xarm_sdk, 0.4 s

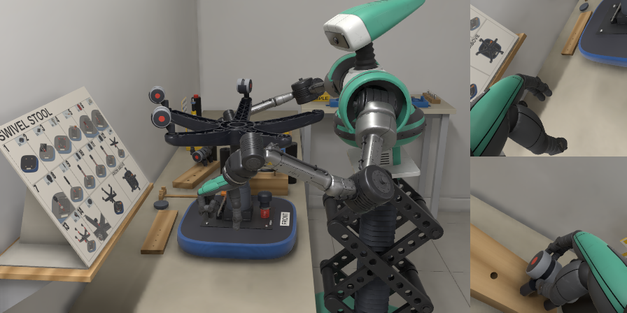R 659 -461 85, 18 -13 -97, 95 -25 21, 44, tips 16 26 124, 22 87 128, 6 82 126, -10 40 60, -21 40 55. L 439 541 259, 1 0 -100, -82 57 0, 72, tips 15 -3 124, 24 -90 125, 7 -90 125, -10 -40 66, -21 -39 59. Base. Camera 295 1596 777, 10 -94 -32, -100 -10 -2
right.set_servo_cartesian([658.7, -461.1, 85.0, 168.0, 4.6, 74.3])
right.set_gripper_position(388)
right.move_thumb(16.1, 25.7, 123.6)
right.move_index(22.4, 87.0, 127.7)
right.move_middle(5.6, 82.1, 126.0)
right.move_ring(-10.0, 40.0, 60.0)
right.move_little(-21.3, 39.6, 54.6)
left.set_servo_cartesian([439.4, 541.4, 259.0, -179.8, 0.3, -124.8])
left.set_gripper_position(641)
left.move_thumb(15.4, -2.9, 124.4)
left.move_index(24.1, -90.0, 124.9)
left.move_middle(6.5, -90.5, 125.2)
left.move_ring(-9.7, -40.1, 65.9)
left.move_little(-21.0, -39.0, 59.2)
base.move(0.0, 0.0, 0.0)

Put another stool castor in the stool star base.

right.set_servo_cartesian([647.3, -442.0, 153.6, 167.9, 4.2, 79.4])
right.set_gripper_position(239)
right.move_thumb(18.6, 60.8, 109.4)
right.move_index(22.6, 75.0, 127.2)
right.move_middle(5.6, 53.3, 116.5)
right.move_ring(-9.9, 40.9, 56.6)
right.move_little(-21.4, 40.9, 51.8)
left.set_servo_cartesian([438.9, 541.7, 259.3, -179.7, 0.3, -124.8])
left.move_thumb(15.5, -3.0, 124.4)
left.move_index(24.2, -90.1, 124.8)
left.move_middle(6.5, -90.5, 125.1)
left.move_ring(-9.7, -40.1, 65.1)
left.move_little(-21.7, -38.9, 59.2)
base.move(0.0, -0.1, 0.0)
